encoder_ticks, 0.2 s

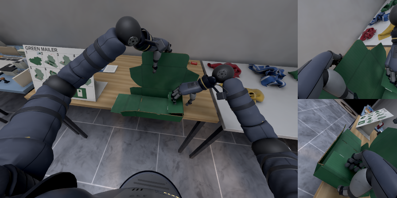R joints 47 31 -34 98 85 -90 -43, 503 -107 865, 1 9 -100, 0 100 9, 50, tips 15 13 124, 21 78 125, 5 79 125, -13 81 122, -28 82 110. L joints 77 28 -54 105 55 -75 33, 580 12 1045, 25 -18 -95, -78 55 -31, 96, tips 15 12 123, 21 -106 124, 4 -106 125, -12 -107 121, -28 -104 102. Torso joints 592. Base. Head 8 49. Camera 125 11 1302, 65 9 -75, 14 -99 0
2580,2403,1666,3161,3012,1027,1553,50,15,13,124,21,78,125,5,79,125,-13,81,122,-28,82,110,2927,2365,1429,3247,2678,1194,2419,96,15,12,123,21,-106,124,4,-106,125,-12,-107,121,-28,-104,102,592,0,0,2048,2140,2603

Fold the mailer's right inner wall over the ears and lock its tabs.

2567,2403,1662,3150,3004,1035,1544,51,15,13,124,20,80,126,5,80,126,-13,81,122,-28,82,110,2927,2363,1429,3240,2679,1196,2415,96,16,12,124,21,-106,124,4,-106,126,-12,-107,121,-28,-104,102,592,0,0,2048,2138,2603
